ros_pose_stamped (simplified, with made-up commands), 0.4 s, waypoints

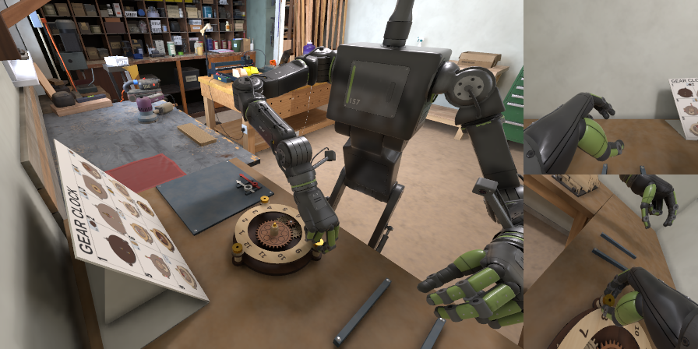R 484 86 909, 0 -1 -100, 29 96 -1, 17, tips 15 33 124, 24 65 126, 6 66 125, -10 41 57, -22 41 52. L 566 308 1029, 60 -56 -58, -78 -24 -58, 50, tips 15 -15 124, 23 -79 126, 6 -79 125, -10 -41 66, -21 -39 59. Base. Camera 886 252 1362, -63 -55 -54, -67 75 2
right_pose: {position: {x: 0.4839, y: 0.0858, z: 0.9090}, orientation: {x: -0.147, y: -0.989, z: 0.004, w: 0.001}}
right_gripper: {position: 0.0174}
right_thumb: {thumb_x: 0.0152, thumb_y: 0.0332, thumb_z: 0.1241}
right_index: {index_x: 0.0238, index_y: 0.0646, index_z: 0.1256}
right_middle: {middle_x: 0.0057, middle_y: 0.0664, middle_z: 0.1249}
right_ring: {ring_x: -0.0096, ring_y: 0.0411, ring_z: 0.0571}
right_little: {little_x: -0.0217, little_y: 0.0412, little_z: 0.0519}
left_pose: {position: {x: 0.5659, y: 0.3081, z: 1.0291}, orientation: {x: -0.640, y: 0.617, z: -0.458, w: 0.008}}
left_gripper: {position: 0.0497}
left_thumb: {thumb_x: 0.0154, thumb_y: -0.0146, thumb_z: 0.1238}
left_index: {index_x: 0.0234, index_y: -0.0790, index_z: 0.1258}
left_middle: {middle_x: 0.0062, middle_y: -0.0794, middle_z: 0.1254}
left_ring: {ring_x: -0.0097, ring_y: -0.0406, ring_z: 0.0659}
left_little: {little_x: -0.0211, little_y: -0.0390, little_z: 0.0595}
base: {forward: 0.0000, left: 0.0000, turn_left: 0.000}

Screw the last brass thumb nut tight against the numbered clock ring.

right_pose: {position: {x: 0.4840, y: 0.0860, z: 0.9087}, orientation: {x: -0.439, y: -0.898, z: 0.005, w: 0.001}}
right_gripper: {position: 0.0025}
right_thumb: {thumb_x: 0.0172, thumb_y: 0.0476, thumb_z: 0.1191}
right_index: {index_x: 0.0221, index_y: 0.0554, index_z: 0.1225}
right_middle: {middle_x: 0.0058, middle_y: 0.0591, middle_z: 0.1225}
right_ring: {ring_x: -0.0106, ring_y: 0.0429, ring_z: 0.0555}
right_little: {little_x: -0.0215, little_y: 0.0418, little_z: 0.0508}
left_pose: {position: {x: 0.5662, y: 0.3079, z: 1.0290}, orientation: {x: -0.640, y: 0.618, z: -0.457, w: 0.008}}
left_thumb: {thumb_x: 0.0155, thumb_y: -0.0145, thumb_z: 0.1239}
left_index: {index_x: 0.0234, index_y: -0.0790, index_z: 0.1253}
left_middle: {middle_x: 0.0062, middle_y: -0.0791, middle_z: 0.1252}
left_ring: {ring_x: -0.0098, ring_y: -0.0407, ring_z: 0.0664}
left_little: {little_x: -0.0208, little_y: -0.0390, little_z: 0.0596}
